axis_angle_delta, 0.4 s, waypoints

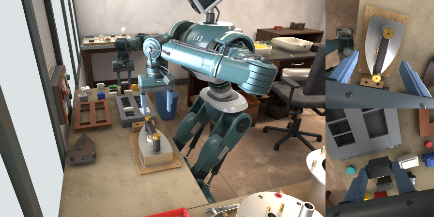R 387 -248 99, 2 -1 -100, 99 -13 2, 44. L 399 297 195, 0 0 -100, 99 -11 0, 75. Base. Camera 649 979 560, -33 -83 -45, -93 37 0

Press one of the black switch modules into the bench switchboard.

right position: -5.0 5.8 -0.5; rotation: 0.09 0.08 0.99 1.1; gripper: 3.5
left position: 0.0 0.0 0.0
base: 0.0 0.0 0.0
